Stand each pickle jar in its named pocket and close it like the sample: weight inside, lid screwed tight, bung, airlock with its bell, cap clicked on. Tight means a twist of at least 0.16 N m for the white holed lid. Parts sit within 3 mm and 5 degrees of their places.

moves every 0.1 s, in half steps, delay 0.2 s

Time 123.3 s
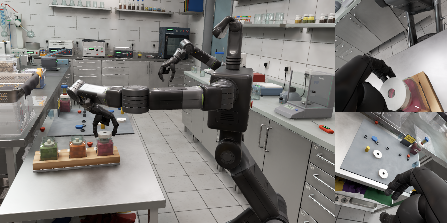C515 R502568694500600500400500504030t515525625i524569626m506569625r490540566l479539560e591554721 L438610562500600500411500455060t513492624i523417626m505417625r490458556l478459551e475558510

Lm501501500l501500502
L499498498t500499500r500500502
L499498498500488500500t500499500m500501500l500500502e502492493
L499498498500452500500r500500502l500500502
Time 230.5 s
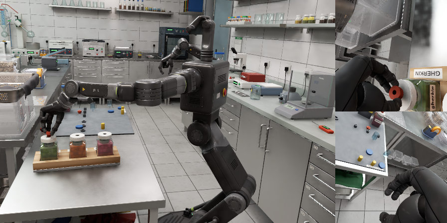C515 R500568763500600500402500522030t515525625i524569626m506569625r490540566l479539560e593554775 L383604546479593470583500445017t515471624i524438626m506440624r490458558l478459553e486553522

L493500492528500481500
L493500490531500480500
L493500492530500482500t500494499
L494502494523500487500i499504499
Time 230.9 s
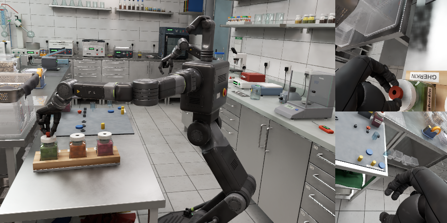C515 R500568763500600500402500522030t515525625i524569626m506569625r490540566l479539560e593554774 L383605545490598485583500445017t515471624i524438626m506440624r490458558l478459553e483554524

L497502497514500491500t500493498
Lt501494499
hold
L501498502m501501499
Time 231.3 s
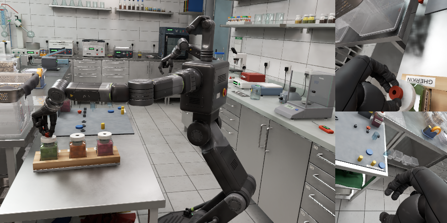C515 R500568763500600500402500522030t515525625i524569626m506569625r490540566l479539560e593554774 L382606544498600499583501445017t514470624i524438626m506440625r490458558l478459553e478554526

hold
hold
hold
L501500502t501496499i499503499m500501500
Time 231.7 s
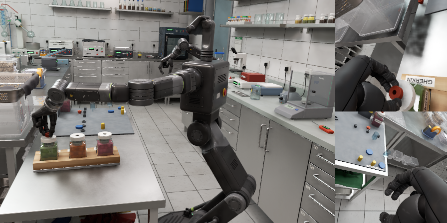C515 R500568763500600500402500522030t515525625i524569626m506569625r490540566l479539560e593554774 L382606544498600499583501445017t515471625i524438626m507440624r490458558l478459553e478554526

L501502502t500499500i500501500
Lt500501500i500499500m500499500
Lt500501500i500499500m500498500
Lt500502500i500498500m500498500
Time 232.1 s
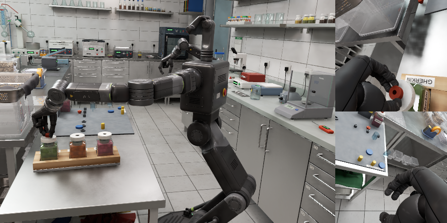C515 R500568763500600500402500522030t515525625i524569626m506569625r490540566l479539560e593554774 L382606544498600499584501445018t515471625i524437626m507440624r490458558l478459553e478554526

Lt500502500i500497500m500497500
Lt500505500i500494500m500494500r500500501l500501501
Lt500510500i500489500m500489501r500502503l500500502
L501490502t500508500m500490501r500503504l501502505
